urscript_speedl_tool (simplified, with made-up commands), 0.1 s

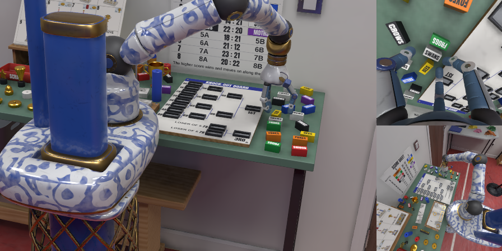R 297 702 1647, 0 100 -1, -97 0 26, 45, tips 0 -60 147, 13 8 147, -13 8 147. Base. Camera 764, 2 43 90, 100 -4 0

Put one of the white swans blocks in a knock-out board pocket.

speedl(in_tool([-0.011, 0.022, 0.028, 0.00, 0.00, 0.00]), a=5)
rq_move(175)
set_thumb([0.000, 0.000, 0.000])
set_index([0.000, 0.000, 0.000])
set_middle([0.000, 0.000, 0.000])
set_base([0.000, 0.000, 0.00])
